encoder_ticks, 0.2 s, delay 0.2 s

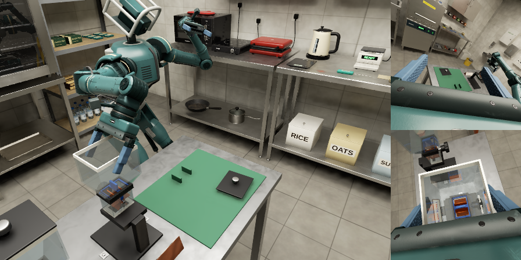R joints 127 67 -123 50 -121 96 81, 400 -753 320, -19 -62 -76, -96 28 1, 110. L joints 63 37 -3 143 73 -84 -128, 354 120 497, 69 -72 -7, -67 -68 30, 110. Torso joints 337. Base. Camera 835 -1182 738, -32 80 -51, 93 36 -2
3488,2807,649,2620,677,3136,2969,110,2769,2463,2018,3680,2879,1087,588,110,337,0,0,2048

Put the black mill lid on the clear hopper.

3530,2783,665,2659,668,3208,2977,110,2768,2463,2018,3681,2878,1087,588,110,337,0,0,2048
